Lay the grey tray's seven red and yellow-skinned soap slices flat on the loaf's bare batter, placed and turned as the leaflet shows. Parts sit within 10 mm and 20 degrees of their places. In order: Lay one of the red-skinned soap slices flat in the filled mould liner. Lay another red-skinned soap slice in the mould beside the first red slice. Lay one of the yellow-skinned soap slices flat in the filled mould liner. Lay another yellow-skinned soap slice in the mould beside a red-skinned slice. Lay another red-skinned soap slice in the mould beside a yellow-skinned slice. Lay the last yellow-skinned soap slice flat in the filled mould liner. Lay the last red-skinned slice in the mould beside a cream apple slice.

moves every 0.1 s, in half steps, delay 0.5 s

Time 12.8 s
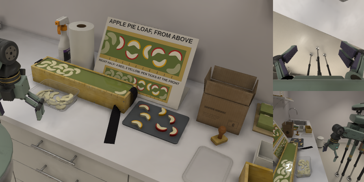C535 R415662432506600505600494494120e386622344

hold
R507498502
R533490509507504502500
R581476521514512503500e514496520
R634460526525518503500e524496536
R686444524535526502500e536492549
R724428505542530499500e543488552
R754414476548536492500e549488556
R766408440552540485500e554490557
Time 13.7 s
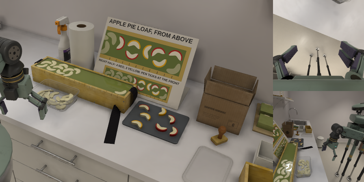C535 R419660433505599508600495492120e386622345

R763406403553544476500e557490553
R742408372549546471500e557492549
R698420357540544470500e552494540
R659434354534542470500e548498535
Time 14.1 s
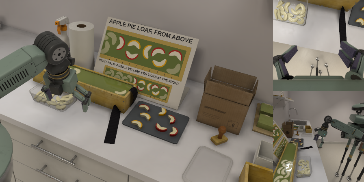C535 R460647436508594532596501473120e393620354

R613452374525534476500e536500527
R570468409514526482500
R534484453507514489500
hold
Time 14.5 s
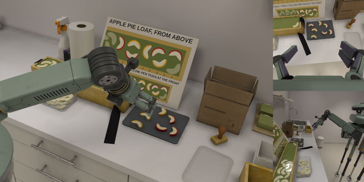C535 R511629415535575556584502445120e405616365

R502500499
hold
hold
B501501501
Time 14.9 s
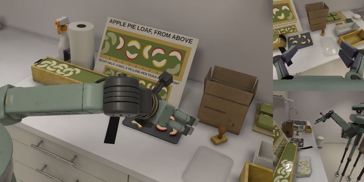C535 R533619392557559557571500429120e414615371

B505507503
B511515506
B517523510
B522530513
B526535515
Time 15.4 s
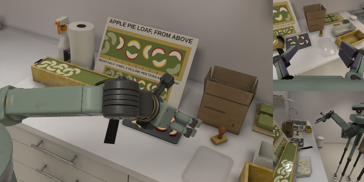C535 R533619391558558557570500428120e414615371

B528538517
B529540518
B528540518
B527538516
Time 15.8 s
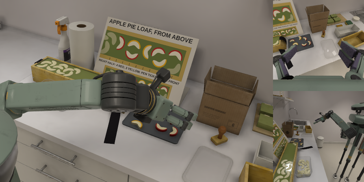C535 R531619399557558558571500430120e412615377

B525534515
B522529513
B516522510
B510514506
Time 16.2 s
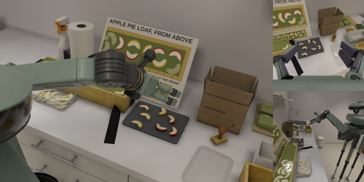C535 R523619424555558560574500433120e405615396

B504506503
hold
hold
hold
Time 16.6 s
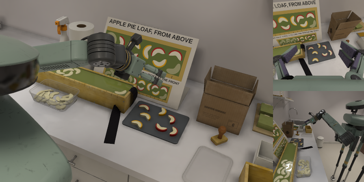C535 R515619447552558563577500436120e398616413

hold
R513508503500500500460
R528520503497498497460
R551540508491492490460
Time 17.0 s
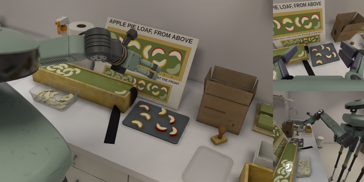C535 R512619452551558563578500437120e396616418

R567556512484484485460e557496539
R580568515470478489460e590514564
R582572515456474498460e611512567
R576574514445472510460e621500555
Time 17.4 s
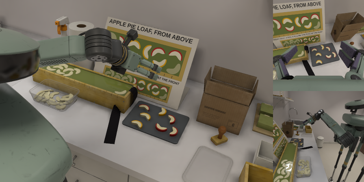C535 R513620452551558563578500437120e397615418

R563570513442472516460e616486535
R555570513442470523460e615482525
R551574514443470527500e619494522
R544578512445470528500
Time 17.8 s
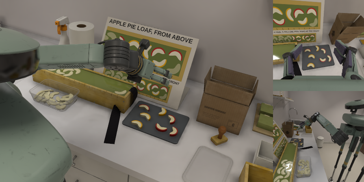C535 R526630454549562561583487446092e408615426

R536580512449468527500
R525578510457472527500
R516570506468480522500
R507554504483490513500
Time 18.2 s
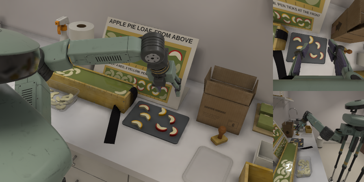C535 R540645458531587539594479473055e433614435

R502538501495496505500
R500522500
hold
R500500500500500500500
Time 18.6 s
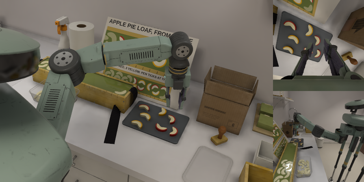C535 R547662460506599508600494499033e456619439

hold
hold
hold
hold
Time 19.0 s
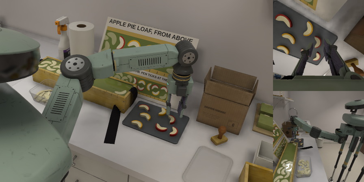C535 R548671460500600500600500504033e462623440

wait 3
R500512500
R500522500
R500528500
R500526498
R500522500
R500514500
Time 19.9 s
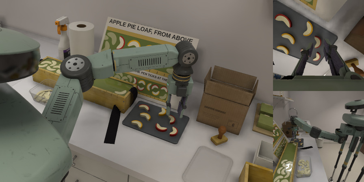C535 R548671460500600500600500504033e462623440

hold
hold
hold
R500500500500500500482
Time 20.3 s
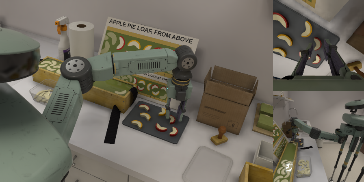C535 R548676460500600500600500504033e461625441

hold
hold
hold
hold
hold
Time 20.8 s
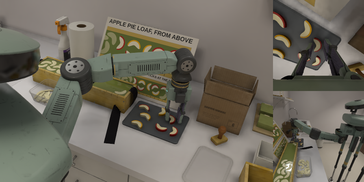C535 R548677460500600500600500504033e461626441

R500496500
R500486500
R500472500
R500458500
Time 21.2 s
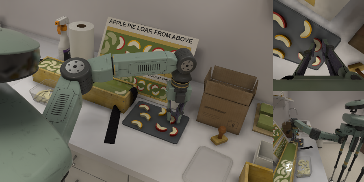C535 R548677460500600500600500504020e461626441

R500456500
R500466500
R500480500
hold
hold
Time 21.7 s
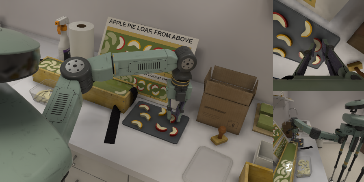C535 R548675460500600500600500504020e461625441

hold
R499486502
R495468503500496500500
R479446514500484500500
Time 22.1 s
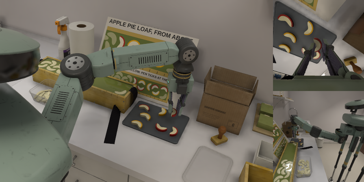C535 R548667460500600500600500504020e462622440

R457436527500470500500
R427442547500454500500
R403458559500444500500
R391478566500440500500
